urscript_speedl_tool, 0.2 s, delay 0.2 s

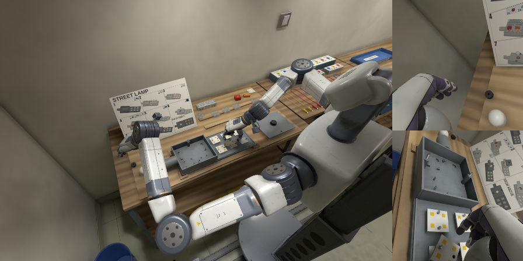R 160 776 669, 0 100 1, -99 0 12, 34, tips 15 13 124, 15 80 125, 7 44 75, -10 40 66, -21 38 59. L -276 653 491, 0 100 0, 94 0 -34, 96, tips 15 12 123, 21 -106 124, 4 -106 125, -13 -107 122, -28 -104 102. Base. Camera 854, -3 72 69, 100 4 0

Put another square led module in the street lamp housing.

speedl(in_tool([0.001, 0.005, 0.073, 0.03, 0.02, 0.00]), a=5) # right
rq_move(197) # right
set_thumb([0.003, 0.024, -0.003]) # right
set_index([0.002, -0.018, -0.003]) # right
set_middle([0.000, 0.000, -0.010]) # right
set_ring([0.001, 0.001, -0.006]) # right
set_little([-0.002, 0.005, -0.003]) # right
speedl(in_tool([0.000, 0.000, 0.000, 0.00, 0.00, 0.00]), a=5) # left
rq_move(0) # left
set_thumb([0.000, 0.000, 0.000]) # left
set_index([0.000, 0.000, 0.000]) # left
set_middle([0.000, 0.000, 0.000]) # left
set_ring([0.000, 0.000, 0.000]) # left
set_little([0.000, 0.000, 0.000]) # left
set_base([0.000, 0.000, 0.00])
